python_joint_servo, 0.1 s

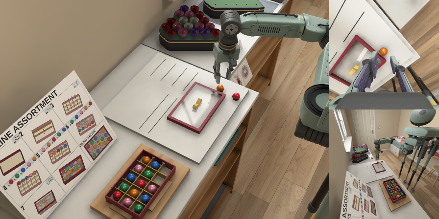R joints 86 101 -81 116 103 -93 78, 612 -195 96, 0 0 -100, -73 -68 0, 32. Torso joints 604. Base. Camera 221 900 1183, 34 -57 -75, -86 -51 0
arm.servo_j([1.498, 1.756, -1.420, 2.016, 1.804, -1.625, 1.357])
arm.gripper.move(0.032)
torso.move(0.604)
base.move(0.000, 0.000, 0.000)

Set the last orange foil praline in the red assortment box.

arm.servo_j([1.504, 1.763, -1.425, 2.014, 1.808, -1.618, 1.505])
